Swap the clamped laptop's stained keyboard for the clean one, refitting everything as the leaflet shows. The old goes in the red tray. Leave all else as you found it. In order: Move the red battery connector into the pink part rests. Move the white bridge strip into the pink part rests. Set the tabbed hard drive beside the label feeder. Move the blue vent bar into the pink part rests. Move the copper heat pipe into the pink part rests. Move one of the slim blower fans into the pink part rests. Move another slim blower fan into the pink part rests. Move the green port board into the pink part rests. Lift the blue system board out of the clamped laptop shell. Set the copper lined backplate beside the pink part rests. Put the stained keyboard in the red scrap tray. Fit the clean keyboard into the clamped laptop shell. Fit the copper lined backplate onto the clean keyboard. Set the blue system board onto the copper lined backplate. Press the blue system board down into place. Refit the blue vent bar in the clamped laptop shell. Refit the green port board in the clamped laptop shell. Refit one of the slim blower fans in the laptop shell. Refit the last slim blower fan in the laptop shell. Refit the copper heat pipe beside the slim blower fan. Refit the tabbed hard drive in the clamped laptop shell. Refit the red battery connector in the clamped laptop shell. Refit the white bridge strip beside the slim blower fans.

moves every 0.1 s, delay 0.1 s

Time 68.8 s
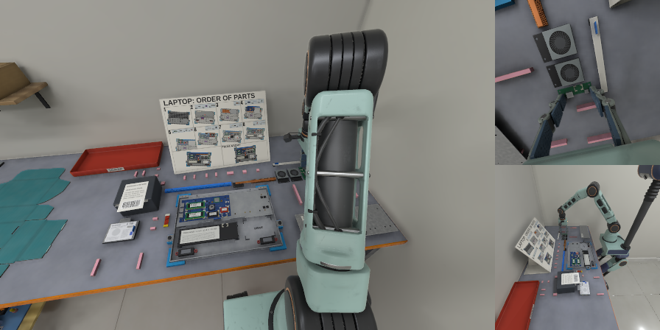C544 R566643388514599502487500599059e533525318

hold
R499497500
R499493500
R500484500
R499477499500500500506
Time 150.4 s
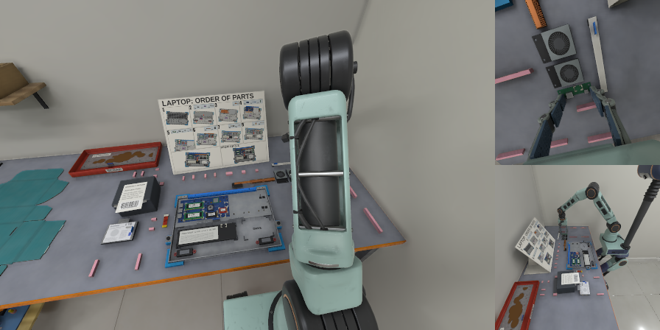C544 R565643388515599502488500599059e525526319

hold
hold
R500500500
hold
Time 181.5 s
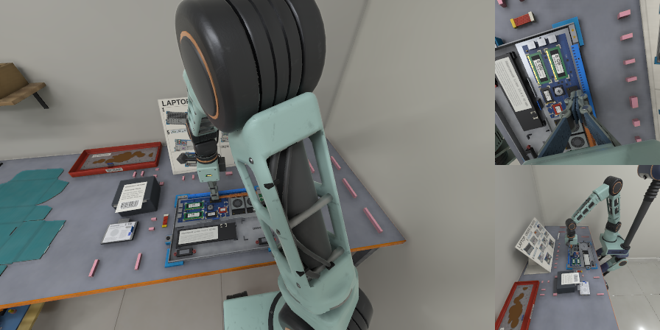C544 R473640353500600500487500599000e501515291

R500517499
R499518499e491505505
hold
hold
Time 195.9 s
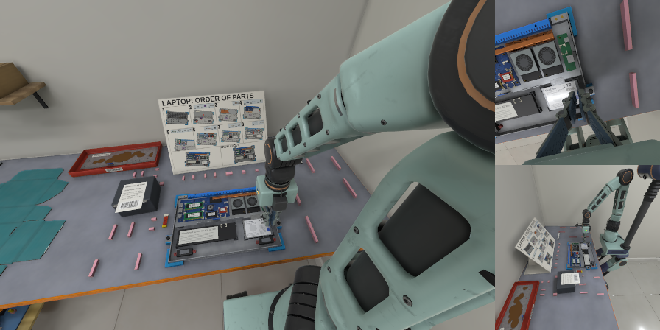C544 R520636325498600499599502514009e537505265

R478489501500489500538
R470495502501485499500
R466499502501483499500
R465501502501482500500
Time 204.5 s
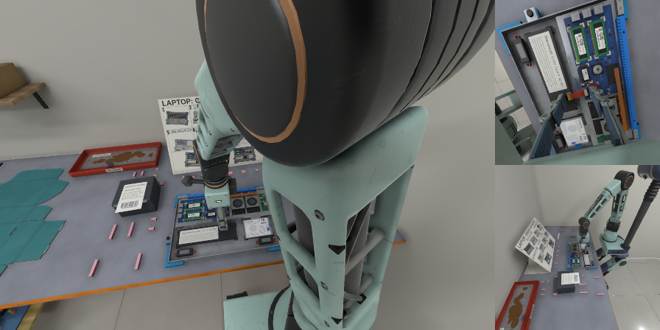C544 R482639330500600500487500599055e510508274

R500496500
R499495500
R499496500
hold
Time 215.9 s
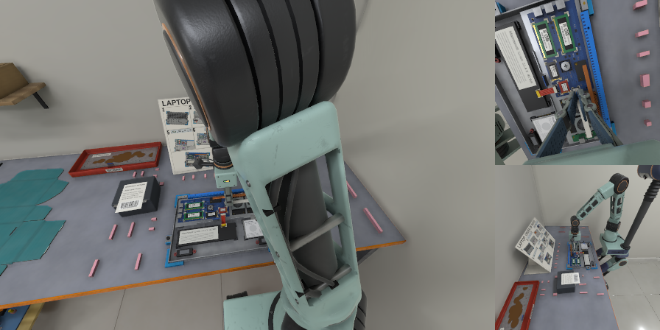C544 R486639347500600500486500599010e502512283

hold
R501499500
R501495500
R500487500
R500479500500500500540
R502474499500500500540
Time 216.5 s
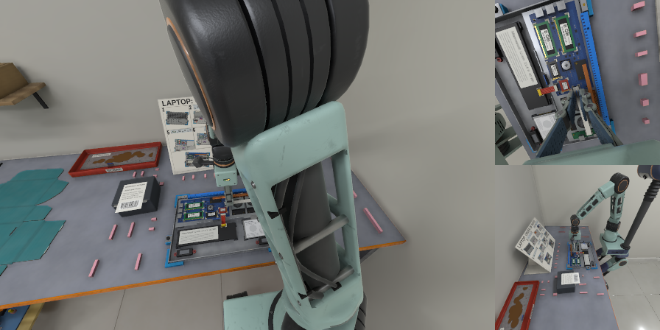C544 R487635347500600500486500599011e505510280

R503473496500501500540
R506475492500500500540
R509476490500500500540
R510479490500500500534
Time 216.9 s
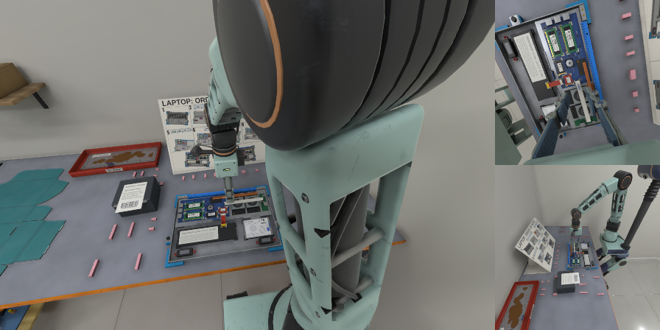C544 R488625345500600500487500599046e512507275

R509483491
R505490494
R502495498
R500498499
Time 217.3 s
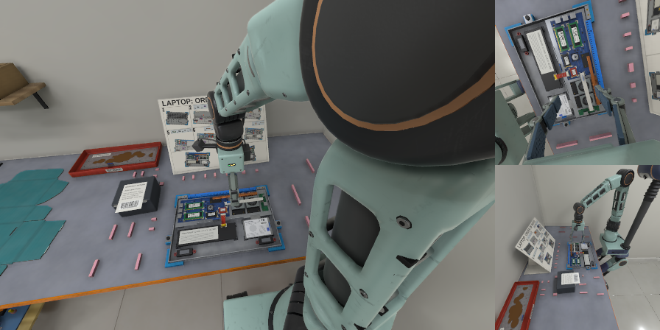C544 R492618341500600500487500599080e522505270

hold
hold
hold
hold
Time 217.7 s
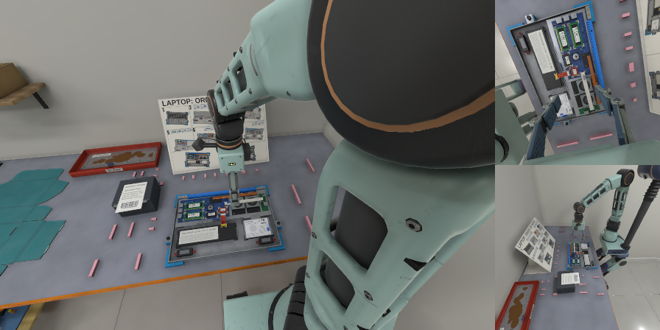C544 R492617341500600500487500599080e522505270

hold
hold
hold
hold
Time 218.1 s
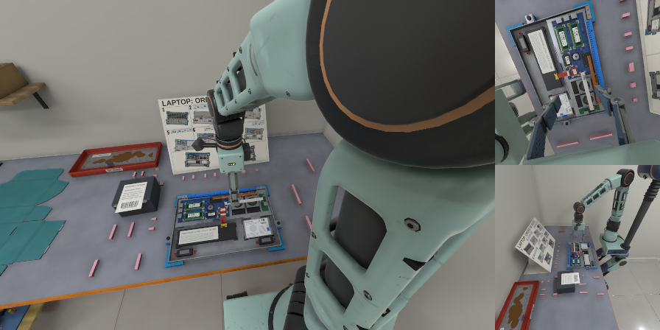C544 R492617341500600500487500599080e522505270

hold
hold
hold
hold
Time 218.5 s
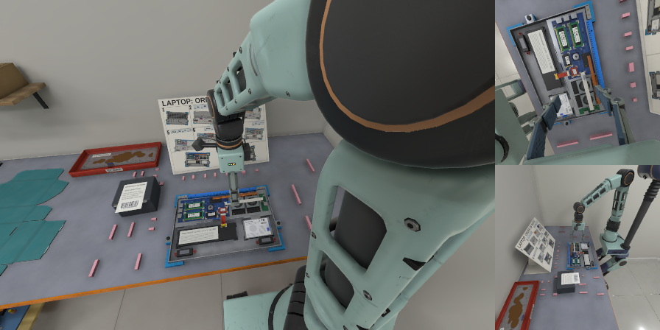C544 R492617341500600500487500599080e522505270

done
